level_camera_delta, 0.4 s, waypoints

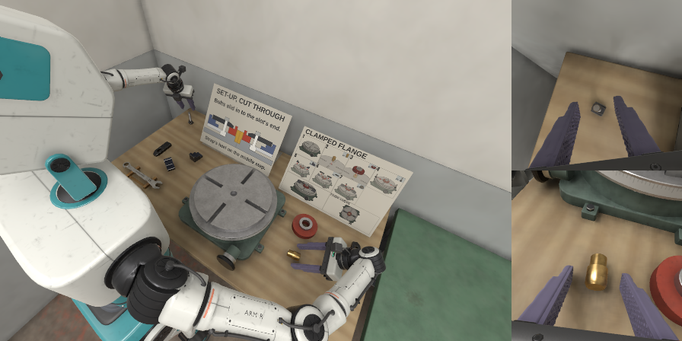R 202 841 300, -65 70 28, 39 0 92, 66. L -318 750 1042, 6 91 40, 99 0 -16, 48. Base. Camera 862, 4 77 64, 100 -6 0

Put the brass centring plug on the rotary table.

R500502500500500500443 L499500501 B500500500
